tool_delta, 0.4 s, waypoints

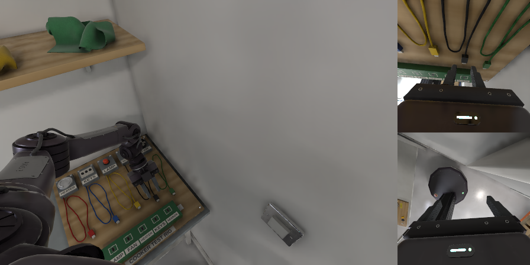R 246 690 -61, 0 100 0, 92 0 -39, 110. L -189 744 384, 32 87 -38, 77 0 64, 34. Base. Head 23 46. Camera 795, 0 72 70, 100 0 0

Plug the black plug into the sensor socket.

R500500500500500500500 L517501530500500501500 B500500500
